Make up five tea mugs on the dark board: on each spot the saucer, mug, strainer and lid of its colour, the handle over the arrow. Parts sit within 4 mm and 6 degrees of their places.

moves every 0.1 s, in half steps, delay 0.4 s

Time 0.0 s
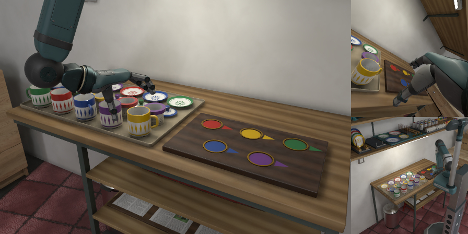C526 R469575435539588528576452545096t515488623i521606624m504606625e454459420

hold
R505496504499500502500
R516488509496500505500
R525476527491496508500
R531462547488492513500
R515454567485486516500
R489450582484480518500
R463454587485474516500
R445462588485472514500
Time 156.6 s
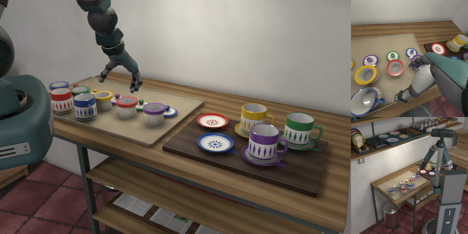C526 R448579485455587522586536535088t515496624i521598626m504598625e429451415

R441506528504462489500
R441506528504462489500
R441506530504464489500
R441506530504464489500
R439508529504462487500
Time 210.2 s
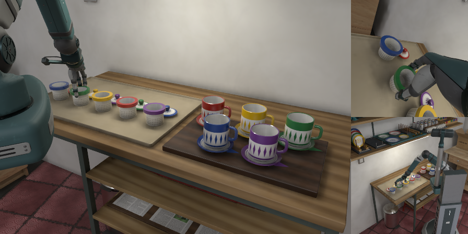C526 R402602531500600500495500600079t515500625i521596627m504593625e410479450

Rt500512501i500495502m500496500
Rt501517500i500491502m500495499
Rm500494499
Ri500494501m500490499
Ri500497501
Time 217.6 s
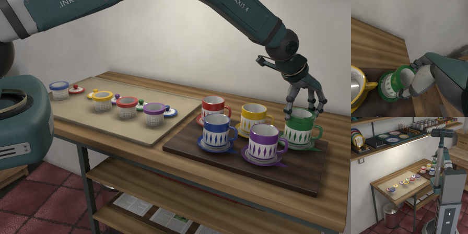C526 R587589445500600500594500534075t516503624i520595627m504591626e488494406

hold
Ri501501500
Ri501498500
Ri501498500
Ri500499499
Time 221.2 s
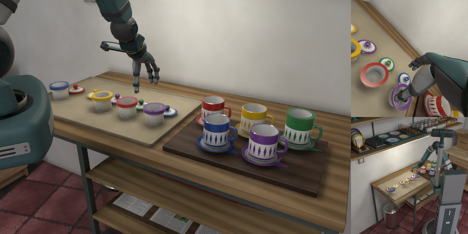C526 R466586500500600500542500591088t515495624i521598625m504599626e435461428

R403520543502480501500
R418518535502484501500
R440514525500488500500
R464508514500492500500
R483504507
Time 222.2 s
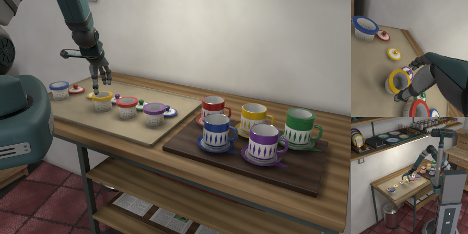C526 R428594517500600500513500599088t515495624i521598625m504599626e422467440

hold
R500510500
R500522500
R500534500
R501538498
R500530500
R500518500
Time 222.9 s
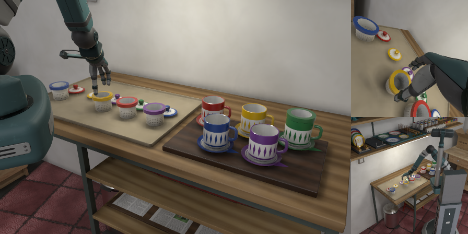C526 R428595517500600500513500599088t515495624i521598625m504599626e422469441

hold
hold
hold
Rt500505500i500495500m500496500
hold
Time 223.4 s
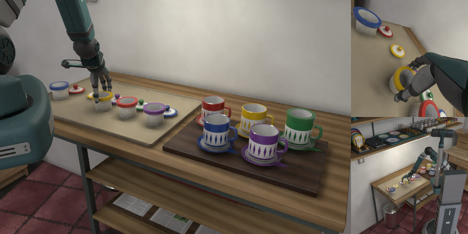C526 R428603517500600500513500599088t515495624i521598625m504599626e422473445

Rt500505500i500495500m500496500
Rt500504500i500495500m500495500
Rt499505500i500495500m500495500
Ri500495500m500495500
Rt500499500i500501500m500495500
Rt500499500i500501500m500495500
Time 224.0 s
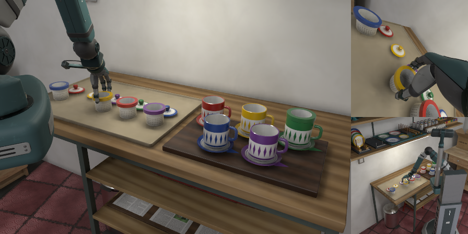C526 R428602517500600500513500599077t516501624i521592625m504594625e422473445

Rt500503500i500497500m500500499
Rt500511500i500493500m500499499
Rt500518500i500489500m500497499
Rt501518500i500489500m500495500
Rt501518500i499488500m501493500
hold
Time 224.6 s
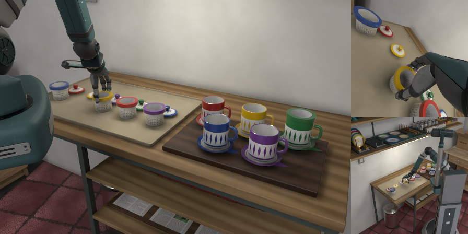C526 R428603517500600500513500599073t515502624i521590625m504590625e422473445

hold
Ri499488500
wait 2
R500492500
R500478500
R505456497
R510432495500502500500
R529418488500506500500
R556418475500512500500
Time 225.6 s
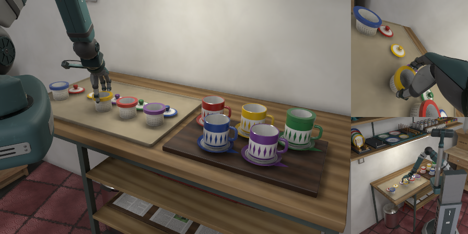C526 R428601517500600500513500599071t515504624i521589625m504589625e422472444

R580430466500518500500
R592446460499522502500
R602456456498524499500
R606464455498524499500
R609472454500524500500
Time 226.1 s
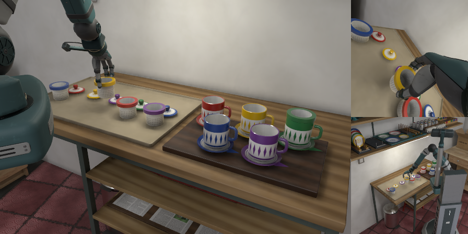C526 R436584513500600500519500598071t515504624i521589625m504589625e425460430

R611478453501524498500
R611482453498524499500
R614482452498524499500
R614484452500524500500
R612488451501524498500
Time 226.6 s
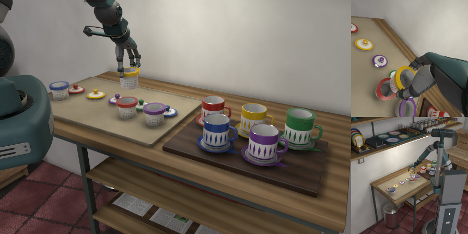C526 R462574503500600500540500592071t515504624i521589625m504589625e432455420

R612490451501524498500
R614494452500524500500
R614494452500524500500
R612496449500522500500
R610498448500522500500
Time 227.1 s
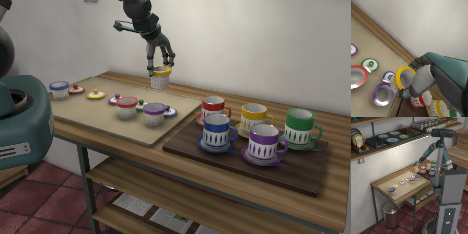C526 R490570491500600500559500581071t515504624i521589625m504589625e441455415

R612500451501520498500
R612504451501520498500
R610506450501520498500
R610506450500518500500
R608508450498518499500
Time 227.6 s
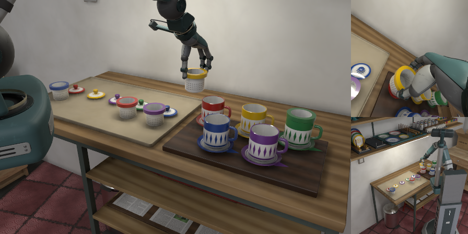C526 R519569479499600500575501566071t515504624i521589625m504589625e452459412

R598512455501514498500
R581514462501512498500
R559512472501508498500
R533506483
R513502493500502500500
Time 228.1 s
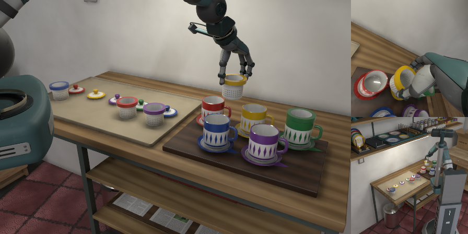C526 R547571467499600500585501553071t515504624i521589625m504589625e465467411

R506502495
hold
R503500499501500498500
hold
hold
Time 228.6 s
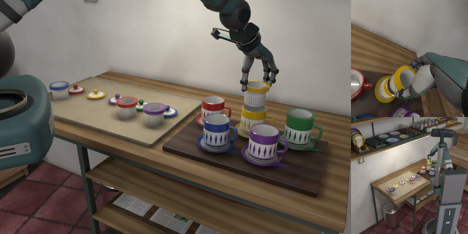C526 R558573462499600500588501548071t515504624i521589625m504589625e470471410

hold
R500510500
R500522500
R500540500
R500550500
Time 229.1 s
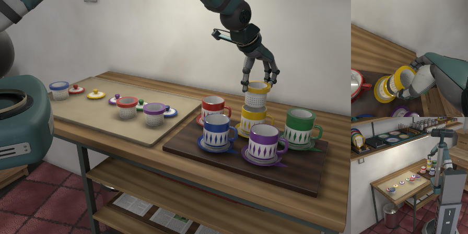C526 R558573462500600500588500548071t515504624i521589625m504589625e470471410

R501554498
R500548500
R500532500
R498518499
hold
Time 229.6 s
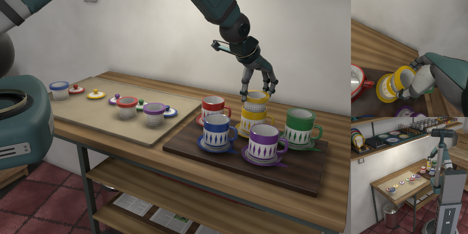C526 R558584462500600500588500548071t515504624i521589625m504589625e474476412

hold
hold
Rt500509500i500494500m500497500
Rt499500500i500499500m500499500
Rt500498500i500502500m500502500
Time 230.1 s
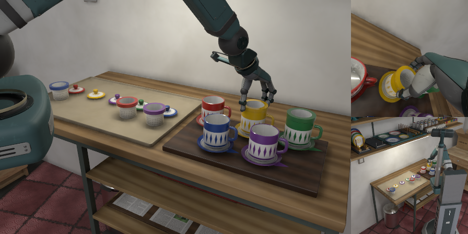C526 R558589462500600500588500548071t515504624i521589625m504589625e475479413

Rt500496500i500504500m500504500
Rt500492500i500510500m500510500
R500500500
Rt500496500i500505500m500505500
hold
Rt500501500
hold
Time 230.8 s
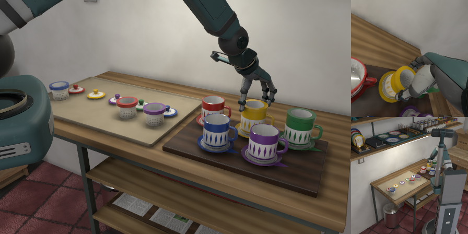C526 R558589462500600500588500548088t515495624i522598625m504597625e475479413

hold
R500486500
R496472501
R472460508500496500500
R444458518500492500500
R420464528500488500500
R404478533499486502500
R396492537499484502500
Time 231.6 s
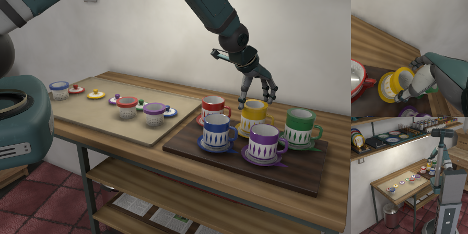C526 R557585462500600500588500548089t515495624i522599625m504598625e473475412

R394500536499484502500
R394506536499482502500
R394510538500482500500
R394516538500482500500
R394522538499480502500
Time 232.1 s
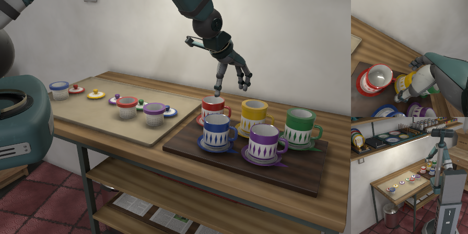C526 R531579471500600500580500559089t515495624i522599625m504598625e460464413

R394526536499480502500
R396528537500480500500
R398532537500480500500
R403538535499480502500
R418536529499484502500
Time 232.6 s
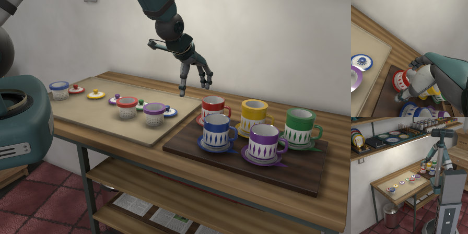C526 R507583479500600500570500571089t515495624i522599625m504598625e450460418

R434530523500486500500
R460520515502492501500
R481510509502496501500
R491506503
hold
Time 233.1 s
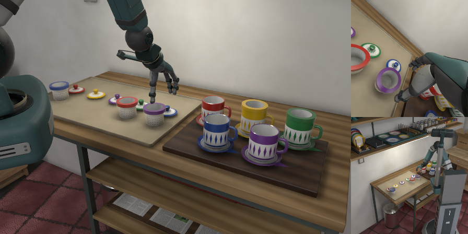C526 R483591486500600500557500582089t515495624i522599625m504598625e445462425

R497502501
hold
hold
hold
R501510498
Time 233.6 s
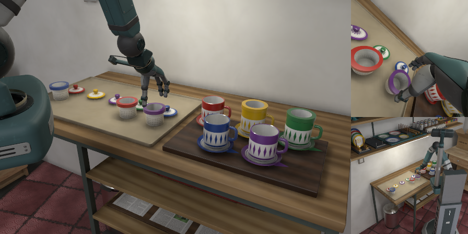C526 R479594488500600500554500584089t515495624i522599625m504598625e444463427

R501522498
R500534500
R500538500
R500530500
R500518500
R500506500500500500500
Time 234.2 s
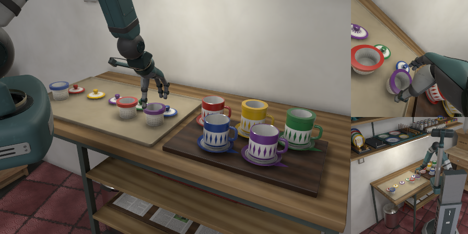C526 R479597488500600500554500584089t515495624i522599625m504598625e446466429

hold
hold
Rt500505500i500494500m500495500
hold
Rt500505500m500495500
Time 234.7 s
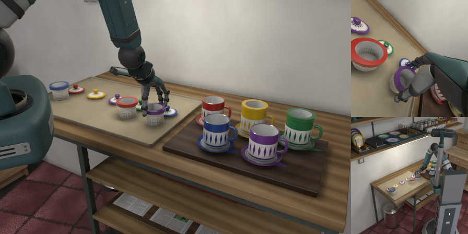C526 R479602488500600500554500584089t515495624i522599625m504598625e448469432

Rt500505500i500495500m500495500
Rt500505500i500495500m500495500
Rt500505500i500495500m500495500
Rt500499500i499500500m500495500
Rt500504501i499497501m500499500
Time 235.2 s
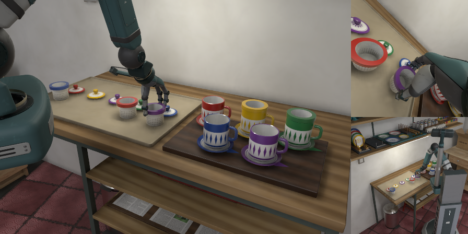C526 R479602488500600500554500584077t515501624i521592625m504593625e447469432

Rt500511501i499494501m500498500
Rt501518500i500489500m500497499
Rt501518500m500495500
Ri500489500
Rm500495500
hold
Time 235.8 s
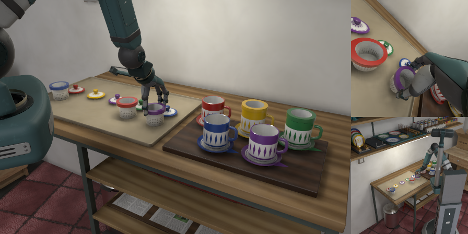C526 R479602488500600500554500584071t515504625i521590626m504590625e447469432

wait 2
R500494500
R501482498
R509466492500502500500
R526450479500508500500
R542440465500512500500
R557434453500516500500
R567434445500520500500
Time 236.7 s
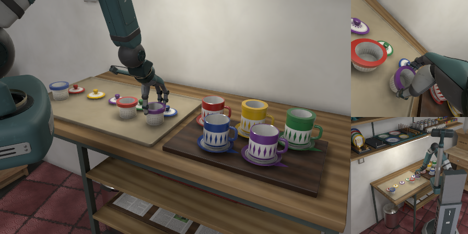C526 R479600488500600500554500584071t515504625i521590626m504590626e447467430

R573440441500520500500
R578446438498522499500
R580450437498522499500
R581456435500522500500
R582460433500522500500
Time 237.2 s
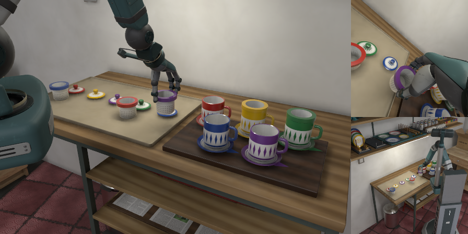C526 R492584477500600501565500576071t515504625i521590626m504590626e446457415

R586466432500522500500
R587472431500522500500
R587476429500522500500
R588482427500522500500
R588490427499522497500
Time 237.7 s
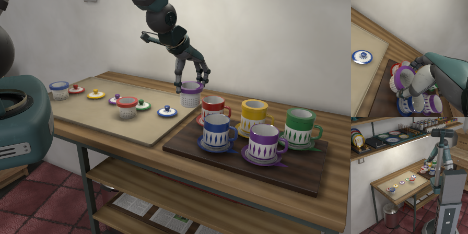C526 R513572461500600500579500561071t515504625i521590626m504590626e447453405

R588496427499520497500
R586504426498520499500
R583510429500518500500
R574516437501516498500
R562522448501512498500t500516499i499489500m501495499
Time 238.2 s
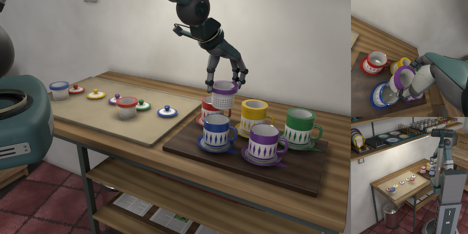C526 R535568444500600500590500544071t515504625i521590626m504590626e455455399

R543520463500508500500
R523512480500504500500
R507506490
R502502494
R501502496501500498500
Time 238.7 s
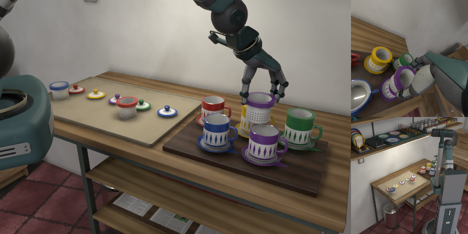C526 R555572428499600500595501530071t515504624i521590626m504590625e466462396

hold
R500500500500500500500
hold
hold
R500508500
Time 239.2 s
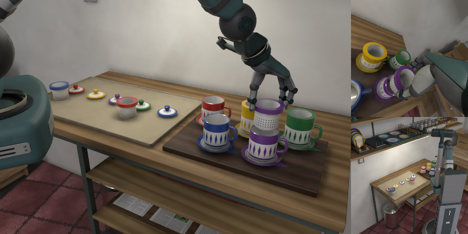C526 R556573427500600500596500529071t515504624i521590626m504590625e467462395

R500522500
R500540500
R500552500
R500554500
R498548499
R498532499
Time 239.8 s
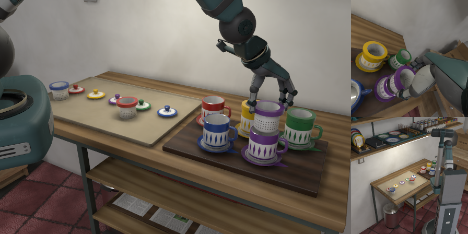C526 R556576427500600500596500529071t515504624i521590626m504590625e469464396

R500516500
R500506500
hold
hold
hold
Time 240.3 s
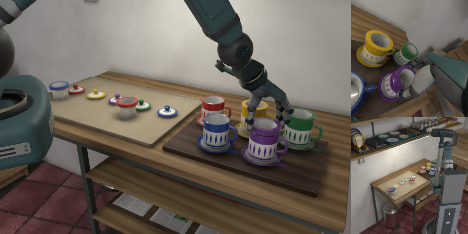C526 R556588427500600500596500529071t515504624i521590626m504590625e474470398

Rt500508500i499495500m500497500
Rt500501500i500500501m500499500
Rt500498500i500502500m500502500
Rt500496500i500504500m500505500
R500500500t500492500i500508500m500509500
Ri500508500
Ri500504500m500504500
Rt500499500
hold
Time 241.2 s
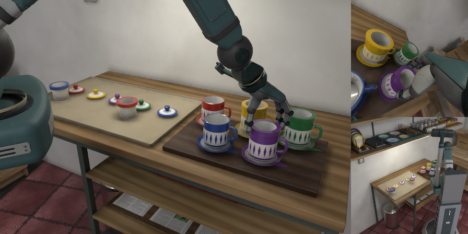C526 R556589427500600500596500529078t515500624i521593626m504593625e474470398

hold
R500484500
R495470503
R473460519500494500500
R448460540500490500500
R426470557500484500500
R412484567500482500500
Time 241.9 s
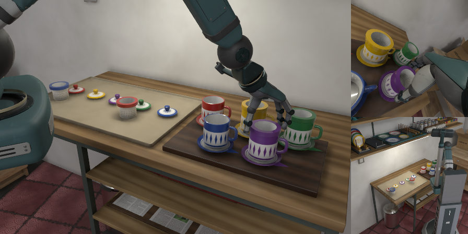C526 R556586427500600500596500529089t515495624i521598626m504599625e472468397

R407494570499480502500
R404498573499478502500
R403502575500478500500
R403506575500476500500
R405508575499476502500
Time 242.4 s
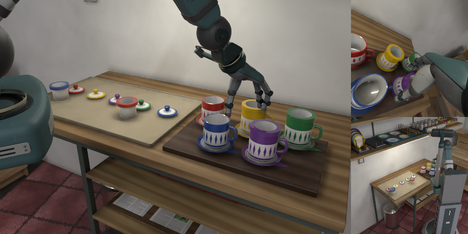C526 R539579439501600500591499541089t515495624i521599626m504599625e461459401

R403510575499476502500
R403512575502476501500
R403512575502474501500
R403514575499474502500
R403516575499474502500
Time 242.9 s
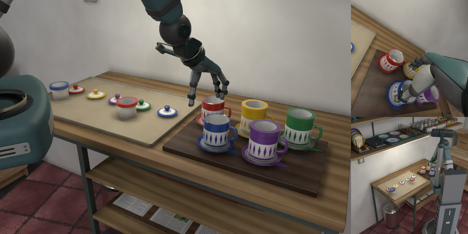C526 R515580457500600500581500559089t515495624i521599626m504599625e451456408

R402518574500472500500
R402518574502472501500
R402520572502474501500
R404522573501474503500
R404524573499474502500
